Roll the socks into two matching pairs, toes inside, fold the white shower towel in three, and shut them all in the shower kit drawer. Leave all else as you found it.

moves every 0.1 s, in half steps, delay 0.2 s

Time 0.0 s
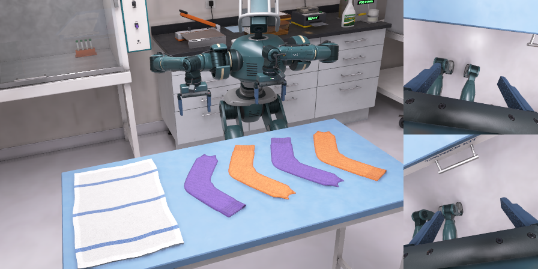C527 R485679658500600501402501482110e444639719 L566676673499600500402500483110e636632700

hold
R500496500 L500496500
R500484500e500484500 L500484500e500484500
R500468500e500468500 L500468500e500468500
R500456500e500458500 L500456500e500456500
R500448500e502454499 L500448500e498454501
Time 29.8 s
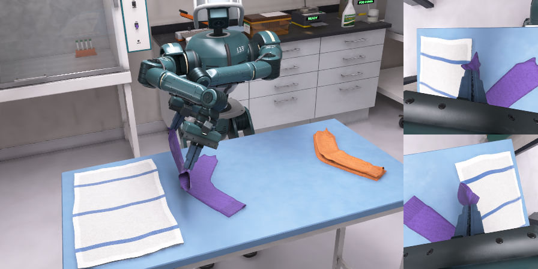C527 R481660513460586468413453484003e452608586 L465661585452587509587547516002e556618618

R514528502 L508528507
R531556506 L517558514500498500500
R544570509e531522495 L533570516
R550564513500498500500e535520495 L547564516e558522491
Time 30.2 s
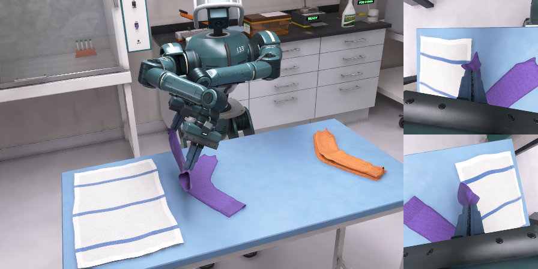C527 R483666514460586468413453484003e454611585 L466666587452587509587547516002e559621618

R553558515e539530493 L556558516
R558556516e544532495 L558554516
R561554514 L559552515
R559550515 L559550515
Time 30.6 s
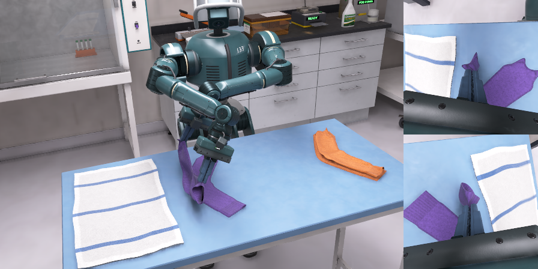C527 R493677517460586468413453484003e462616584 L476678590451587508587547516002e572626617

R557546514 L557548514
R551542512 L550544514
R544538511 L545538512
R540532510 L540530510
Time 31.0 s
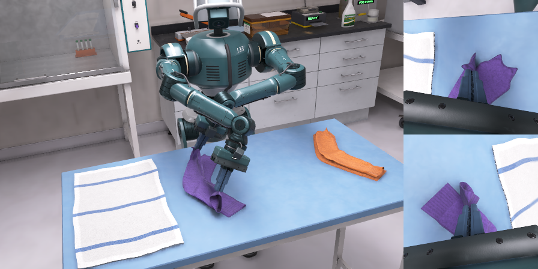C527 R505688520460586468413453484003e473623585 L488688593451587509587547516002e584630619

R535526508 L536526508
R533524509500500500511 L532524507500500500513
R524516504 L523516507
R517506503500500500518 L515506504500500500515
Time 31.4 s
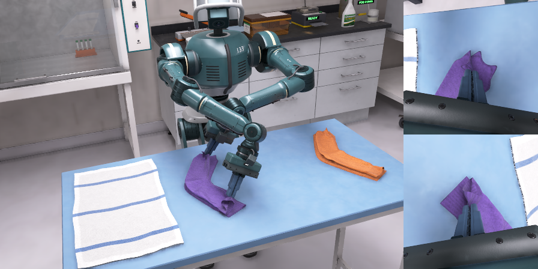C527 R514695522459586468413453484004e481627586 L497695595451587509587547516007e591633621

R517494503 L517496503
R520486506500500500505 L522488505500500500505
R523466507 L522466505
R520448504500500500510 L518448505500500500510
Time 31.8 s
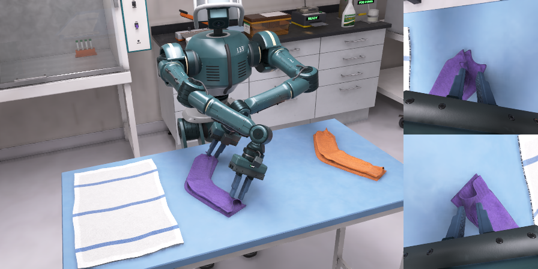C527 R518694523459586468413453484027e485628588 L501695596451587508587547516027e595633622

R507440501 L507440501
R496448500 L497448499
R495468498 L495466498
hold
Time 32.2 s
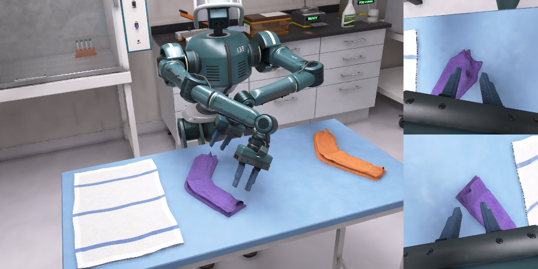C527 R520683524460586468413453484037e485622588 L503684597451587508587547516037e598627623

hold
hold
R489502529497522493503 L533500514497516497500
R479504560493544485505 L570502528491534495505
